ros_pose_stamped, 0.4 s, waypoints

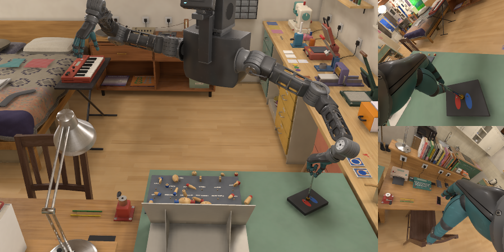R 477 -434 610, 0 0 -100, 100 0 0, 96, tips 15 -12 123, 21 106 124, 4 106 125, -13 107 122. L 273 661 176, 3 -1 -100, 16 99 0, 0, tips 14 -39 124, 16 -58 125, 7 -44 66, -10 -42 58. Base. Camera 1622 820 1186, -73 -44 -52, -52 86 0
right_pose: {position: {x: 0.4772, y: -0.4336, z: 0.6096}, orientation: {x: -0.707, y: -0.707, z: 0.000, w: 0.000}}
right_gripper: {position: 0.0960}
right_thumb: {thumb_x: 0.0150, thumb_y: -0.0120, thumb_z: 0.1231}
right_index: {index_x: 0.0211, index_y: 0.1057, index_z: 0.1242}
right_middle: {middle_x: 0.0040, middle_y: 0.1063, middle_z: 0.1253}
right_ring: {ring_x: -0.0125, ring_y: 0.1067, ring_z: 0.1216}
left_pose: {position: {x: 0.2728, y: 0.6612, z: 0.1756}, orientation: {x: 0.081, y: 0.997, z: -0.001, w: 0.015}}
left_gripper: {position: 0.0000}
left_thumb: {thumb_x: 0.0137, thumb_y: -0.0393, thumb_z: 0.1244}
left_index: {index_x: 0.0159, index_y: -0.0576, index_z: 0.1253}
left_middle: {middle_x: 0.0066, middle_y: -0.0440, middle_z: 0.0662}
left_ring: {ring_x: -0.0097, ring_y: -0.0421, ring_z: 0.0585}
base: {forward: 0.0000, left: 0.0000, turn_left: 0.000}

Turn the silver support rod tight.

right_pose: {position: {x: 0.4770, y: -0.4335, z: 0.6093}, orientation: {x: -0.707, y: -0.707, z: 0.000, w: 0.001}}
left_pose: {position: {x: 0.2707, y: 0.6632, z: 0.1765}, orientation: {x: 0.437, y: 0.899, z: 0.003, w: 0.011}}
left_thumb: {thumb_x: 0.0165, thumb_y: -0.0460, thumb_z: 0.1229}
left_index: {index_x: 0.0167, index_y: -0.0504, index_z: 0.1229}
left_middle: {middle_x: 0.0066, middle_y: -0.0440, middle_z: 0.0653}
left_ring: {ring_x: -0.0097, ring_y: -0.0421, ring_z: 0.0584}
base: {forward: 0.0000, left: 0.0001, turn_left: 0.000}
